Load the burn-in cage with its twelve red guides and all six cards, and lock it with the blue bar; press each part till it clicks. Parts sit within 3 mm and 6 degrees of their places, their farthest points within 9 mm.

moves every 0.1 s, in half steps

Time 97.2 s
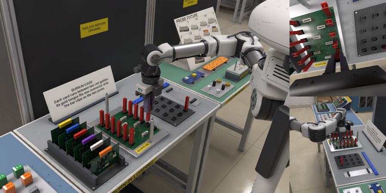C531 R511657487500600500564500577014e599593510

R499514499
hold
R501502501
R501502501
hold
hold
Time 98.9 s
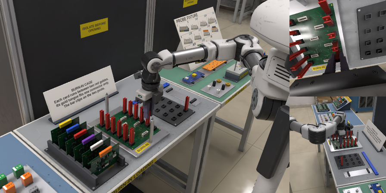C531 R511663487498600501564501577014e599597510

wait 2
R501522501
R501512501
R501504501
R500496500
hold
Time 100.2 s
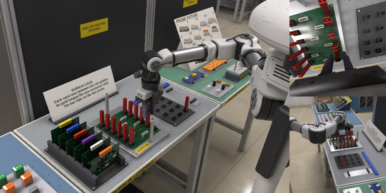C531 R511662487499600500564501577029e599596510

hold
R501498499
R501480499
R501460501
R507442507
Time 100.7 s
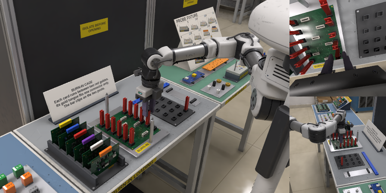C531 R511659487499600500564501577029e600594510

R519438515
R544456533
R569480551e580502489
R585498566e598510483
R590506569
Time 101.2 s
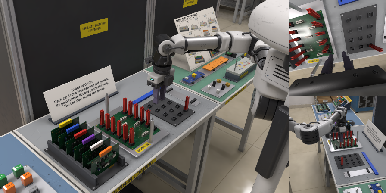C531 R523650497499600500564501577029e614591508

R592508571
R590508569
R590510572
R588510569
R575512559
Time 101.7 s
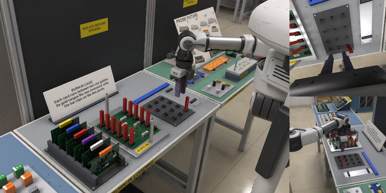C531 R546652515499600500564501577029e636593500

R558514542
R533516524
R511516509
R500512500
R499508499
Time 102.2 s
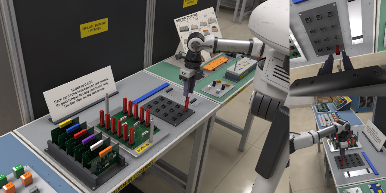C531 R553655520499600500564501577029e642594497

R500502500
hold
hold
R500520500
R501540499
R501550499
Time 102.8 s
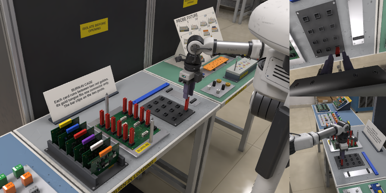C531 R554659520499600500564501577029e642596497

R500542500501502499500
R500526500
R500510500500500500500
hold
R500498500500500500471
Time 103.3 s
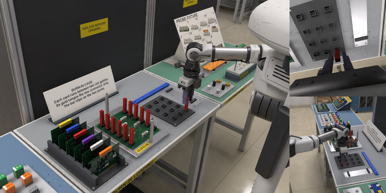C531 R554665520500600500564500577029e642599497

hold
hold
hold
hold
hold
R499498499
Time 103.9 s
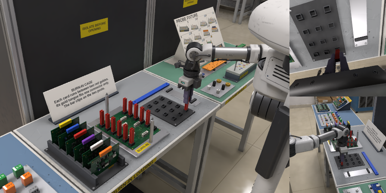C531 R554665520500600500564500576014e641599497

R496482496
R489466488
R467460467
R446468444e462494521
R427478426
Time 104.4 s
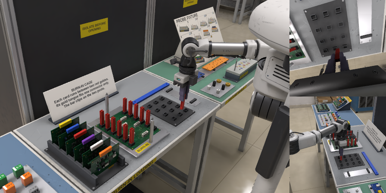C531 R546658512500600500564500576014e638595499

R420486419
R419488417499498501500
R419490417
R419492417
R422496417
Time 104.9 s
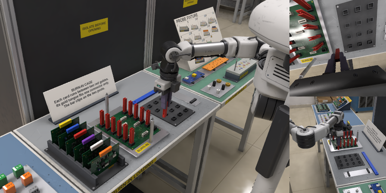C531 R526655492500600500564500577014e618594507

R432502429
R449510447
R472516472
R489518488
R499512499
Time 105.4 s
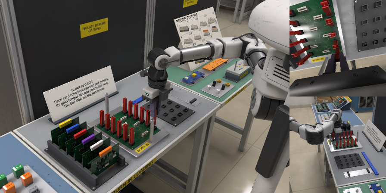C531 R517658482500600500564501577014e604595510

R500506500
hold
R500502500
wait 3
R503504500
R503506500
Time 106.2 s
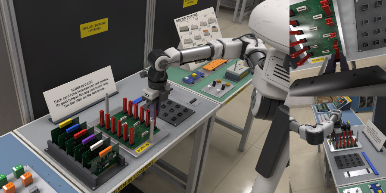C531 R517659482499600500564501577014e604595510

R501512499497500500500
R500516500
R500520500
R500520500
R500520500
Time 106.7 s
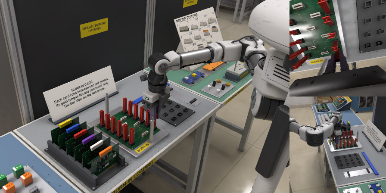C531 R518663482499600498564502577014e604598510

R500520500
R500526500
R500530500
R500532500
hold
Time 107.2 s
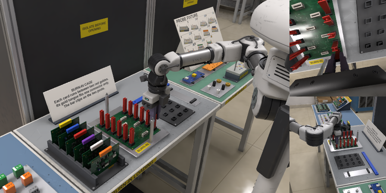C531 R517663482499600499564501577014e604598510

hold
R500522500
R500512500
R500504500
R500496500
R500494500500500500500
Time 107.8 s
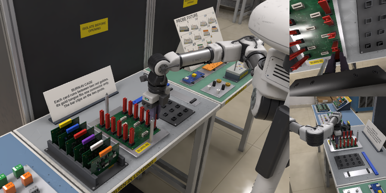C531 R517663482499600499564501577014e604597510

hold
hold
R500494500499500499515
hold
hold
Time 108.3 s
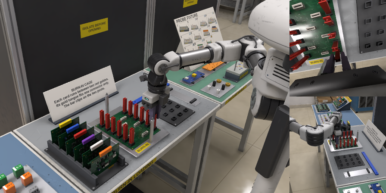C531 R517662482500600499564501577027e604597510

hold
hold
R500494500
R501482499e506500500
R500468500
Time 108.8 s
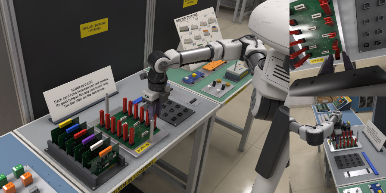C531 R518660482500600499564501577029e604596510

R500460500500500500494
R500448500
R500444497
R495448491500508500500
R487458482500516500500
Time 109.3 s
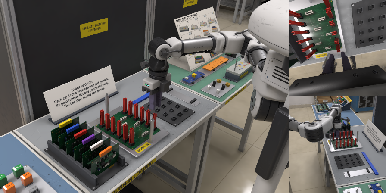C531 R517647481499600499566501575023e604591510

R477468469500528500500
R469476458500536500500
R465486450500540500500
R464494446500542500500
R461498446500542500500
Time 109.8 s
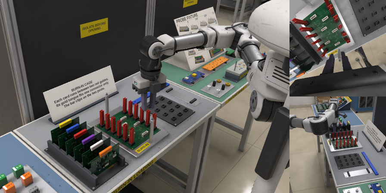C531 R509643470499600500586501550023e593585509

R460500444500542500500
R460502444499540501500
R461504446499540501500
R463504447500542500500
R463504445500542500500
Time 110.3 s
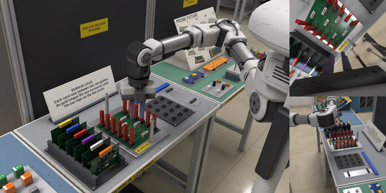C531 R500644456499600500599501517023e577582507

R463504445500542500500
R461502446500540500500
R461502446500540500500
R460502444499542501500
R461504446499542501500
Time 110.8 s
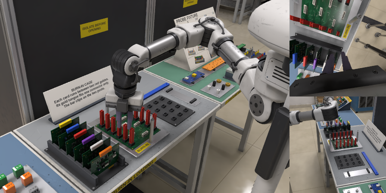C531 R490644442499600499598501481023e561579502

R461504446500542500500
R463504445500540500500
R463504445500540500500
R465506450500540500500
R468508456500540500500
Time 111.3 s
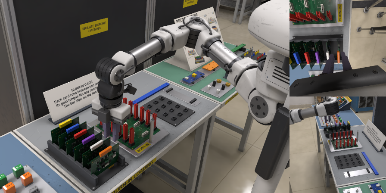C531 R481646429500600500586500448023e546577494

R476512465500534500500
R483514475500524500500
R491516487500514503500
R496516496
R500512500
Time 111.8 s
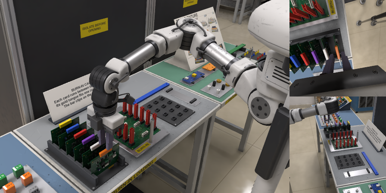C531 R478649424499600500576501436023e541578490

hold
hold
hold
R500518500
R499536499501498499500
R500542497
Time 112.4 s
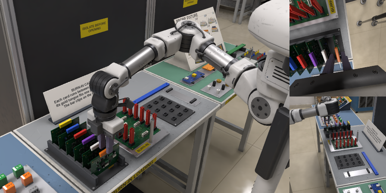C531 R478654424499600500577501436023e540580490

R499534499503500500500
R501520501
R501508501501500501500
hold
R500500500500500500477
hold
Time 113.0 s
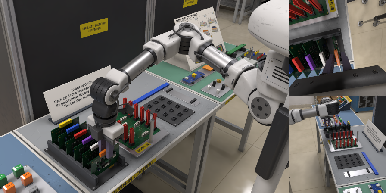C531 R478657424498600501577502436023e539582489

hold
hold
hold
hold
R500496500
R500478500e503496503
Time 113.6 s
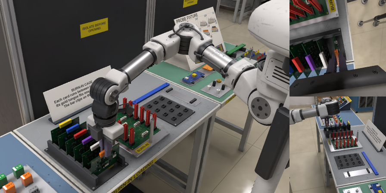C531 R478657424499600502577502436008e539582489

R500454500
R500424500
R500404500
R501400513
R502412528
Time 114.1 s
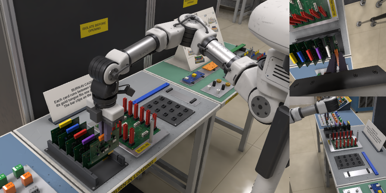C531 R478639425498600501577502436008e542574489

R504438561
R507464591499500499500
R509488611
R511500615
R511506615500500500500
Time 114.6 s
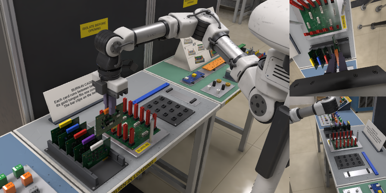C531 R479630446499600500577501436008e555572497

R511506615
R509506614
R509508614
R509508614500500500500
R509510611
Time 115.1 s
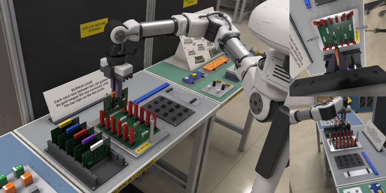C531 R482632475499600500577501436008e569576504

R507514594
R505520571
R504520540500500500500
R501520516
R500514500
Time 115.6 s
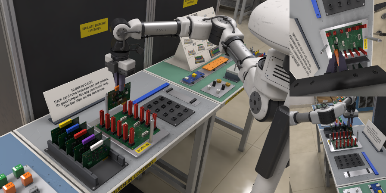C531 R483636491499600500577501436008e573579506

hold
hold
R500500500
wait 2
R500506500500502500500
R499514499501502499500
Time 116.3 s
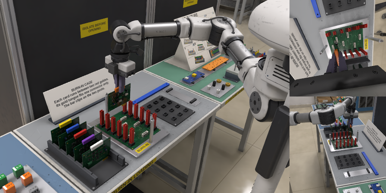C531 R483638490499600500577501436008e573580506

R499522499
R500530500
R501544501
R500554500
R499556499
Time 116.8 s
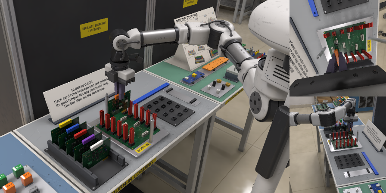C531 R483647490500600500576501435008e572584507

R499550499
R500544500
R500542500
R500540500
R500542500
